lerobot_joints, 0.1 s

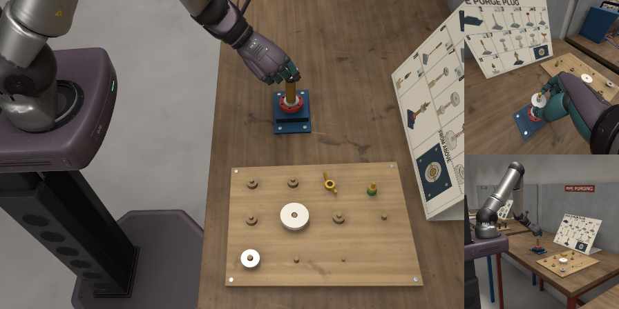R joints -15 42 21 116 75 -47 5, 526 182 992, 38 29 -88, 61 -79 0, 18, tips 15 24 124, 15 70 125, 7 45 63, -10 42 56, -22 42 51. Torso joints 802. Base. Camera 519 -558 1689, -13 59 -80, 99 5 -13
{"j1.pos": -15.5, "j2.pos": 42.0, "j3.pos": 21.1, "j4.pos": 116.1, "j5.pos": 75.1, "j6.pos": -47.4, "j7.pos": 4.5, "grip.pos": 19, "thumb_x.pos": 15.0, "thumb_y.pos": 24.1, "thumb_z.pos": 124.4, "index_x.pos": 15.2, "index_y.pos": 70.2, "index_z.pos": 125.1, "middle_x.pos": 6.7, "middle_y.pos": 44.6, "middle_z.pos": 63.0, "ring_x.pos": -10.4, "ring_y.pos": 41.9, "ring_z.pos": 56.2, "little_x.pos": -21.9, "little_y.pos": 41.5, "little_z.pos": 51.0, "t1.pos": 802.2, "forward.pos": 0.0, "left.pos": 0.0, "turn_left.pos": 0.0}

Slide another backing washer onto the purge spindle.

{"j1.pos": -15.6, "j2.pos": 42.7, "j3.pos": 21.0, "j4.pos": 116.0, "j5.pos": 74.5, "j6.pos": -47.5, "j7.pos": 5.2, "grip.pos": 3, "thumb_x.pos": 16.0, "thumb_y.pos": 34.9, "thumb_z.pos": 122.3, "index_x.pos": 16.4, "index_y.pos": 59.7, "index_z.pos": 123.0, "middle_x.pos": 6.7, "middle_y.pos": 44.7, "middle_z.pos": 63.0, "ring_x.pos": -10.6, "ring_y.pos": 42.1, "ring_z.pos": 56.2, "little_x.pos": -21.5, "little_y.pos": 41.5, "little_z.pos": 50.8, "t1.pos": 802.2, "forward.pos": 0.0, "left.pos": -0.1, "turn_left.pos": 0.0}
